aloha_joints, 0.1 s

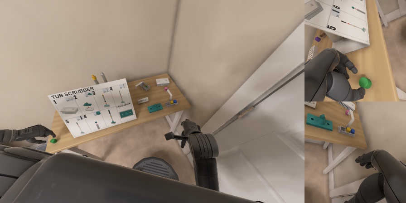R joints -9 1 -30 143 -21 -100 19, 283 -100 909, 0 0 -100, 100 0 0, 96, tips 15 -12 123, 21 106 124, 4 106 125, -13 107 122, -28 104 102. L joints 1 95 -82 60 25 60 38, 124 670 813, 0 0 -100, -81 59 0, 20, tips 15 -22 124, 15 -71 125, 6 -44 74, -10 -40 66, -21 -39 60. Torso joints 352. Base. Head 12 52. Camera 65 19 1436, 60 13 -79, 21 -98 0
[0.015, 1.660, -1.434, 1.044, 0.440, 1.044, 0.671, 0.21, 0.015, -0.022, 0.124, 0.015, -0.071, 0.125, 0.006, -0.044, 0.074, -0.010, -0.040, 0.066, -0.021, -0.039, 0.060, -0.161, 0.019, -0.523, 2.503, -0.366, -1.742, 0.324, 1.00, 0.015, -0.012, 0.123, 0.021, 0.106, 0.124, 0.004, 0.106, 0.125, -0.013, 0.107, 0.122, -0.028, 0.104, 0.102, 0.352, 0.000, 0.000, 0.000, 0.212, 0.908]

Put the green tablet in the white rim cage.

[0.015, 1.596, -1.428, 0.981, 0.429, 1.044, 0.667, 0.23, 0.015, -0.021, 0.124, 0.015, -0.072, 0.125, 0.006, -0.044, 0.074, -0.010, -0.040, 0.066, -0.021, -0.039, 0.060, -0.161, 0.019, -0.523, 2.503, -0.365, -1.742, 0.324, 1.00, 0.015, -0.012, 0.123, 0.021, 0.106, 0.124, 0.004, 0.106, 0.125, -0.013, 0.107, 0.122, -0.028, 0.104, 0.102, 0.352, 0.000, 0.000, 0.000, 0.213, 0.908]
